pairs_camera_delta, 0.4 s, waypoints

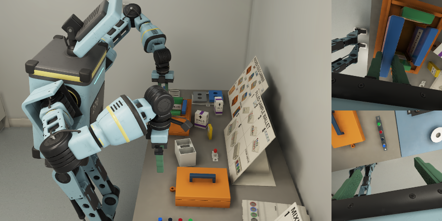R -13 148 1069, 3 86 51, -6 51 -86, 110. L -12 -94 1767, 2 85 52, 99 5 -12, 22. Base. Camera 1036, -2 -86 -51

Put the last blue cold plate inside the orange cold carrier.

R: position x=+0 y=+0 z=+0 | L: position x=+1 y=+45 z=+27 rotation rx=+0.1 ry=+0.0 rz=+0.0 grip=-22 | base forward=+0 left=+0 turn_left=+0.0
